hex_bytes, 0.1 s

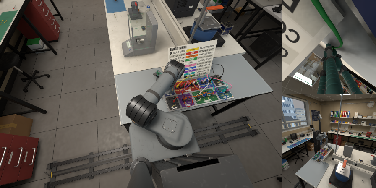R 160 830 665, -11 46 88, 5 89 -46, 15. Base. Camera 1712, 0 89 46, 100 0 0

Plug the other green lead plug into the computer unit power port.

8007CF7E6800800800EB9800800800
